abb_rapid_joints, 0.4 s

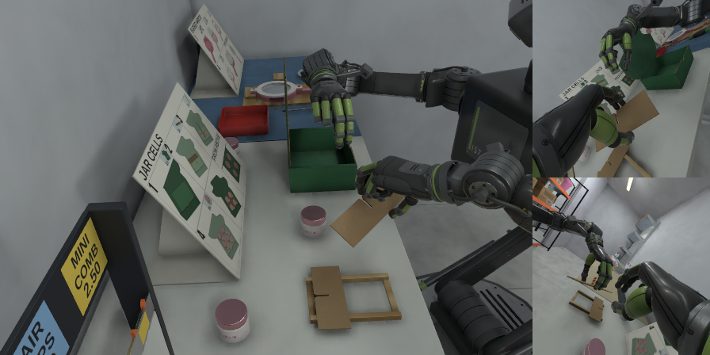R joints 86 40 -60 100 121 -45 -27, 467 9 1040, 12 64 -76, 13 75 65, 25, tips 14 27 124, 24 67 125, 6 66 125, -10 40 66, -21 39 59. L joints 98 68 -77 120 108 -44 -2, 439 132 973, 21 -38 -90, -52 74 -43, 53, tips 15 -12 125, 24 -80 126, 6 -80 126, -10 -41 63, -21 -40 57. Torso joints 235. Base. Camera 749 700 1453, -15 -82 -56, -97 22 -7
T_ROB_R: MoveAbsJ [86.1,40.0,-60.2,99.6,120.7,-44.7,-26.8], vmax, fine, tool0;
T_ROB_R: g_MoveTo 24.8;
T_ROB_R: Set_thumb [14.5,26.9,124.5];
T_ROB_R: Set_index [24.1,66.9,125.1];
T_ROB_R: Set_middle [6.0,66.4,125.0];
T_ROB_R: Set_ring [-9.7,40.0,66.1];
T_ROB_R: Set_little [-20.9,39.0,59.4];
T_ROB_L: MoveAbsJ [98.2,68.1,-77.0,119.8,107.5,-43.5,-2.0], vmax, fine, tool0;
T_ROB_L: g_MoveTo 53.4;
T_ROB_L: Set_thumb [15.1,-11.7,124.5];
T_ROB_L: Set_index [24.0,-79.9,125.6];
T_ROB_L: Set_middle [6.0,-80.3,125.7];
T_ROB_L: Set_ring [-9.5,-41.0,63.0];
T_ROB_L: Set_little [-21.2,-39.8,57.2];
Set_torso [235.1];
Set_base [0.0,0.0,0.0];

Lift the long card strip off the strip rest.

T_ROB_R: MoveAbsJ [86.3,39.9,-60.1,99.5,120.8,-44.8,-26.7], vmax, fine, tool0;
T_ROB_R: g_MoveTo 25.2;
T_ROB_R: Set_thumb [14.6,26.6,124.5];
T_ROB_R: Set_index [24.1,67.1,125.2];
T_ROB_R: Set_middle [6.0,66.6,125.0];
T_ROB_R: Set_ring [-9.7,40.0,66.4];
T_ROB_R: Set_little [-21.4,39.0,59.0];
T_ROB_L: MoveAbsJ [89.3,67.0,-71.5,115.1,131.2,-40.1,-32.6], vmax, fine, tool0;
T_ROB_L: g_MoveTo 38.4;
T_ROB_L: Set_thumb [15.2,-14.7,124.5];
T_ROB_L: Set_index [23.9,-78.0,125.5];
T_ROB_L: Set_middle [6.0,-79.2,125.5];
T_ROB_L: Set_ring [-9.6,-41.1,62.7];
T_ROB_L: Set_little [-21.1,-39.8,56.7];
Set_torso [233.7];
Set_base [0.2,0.1,0.0];
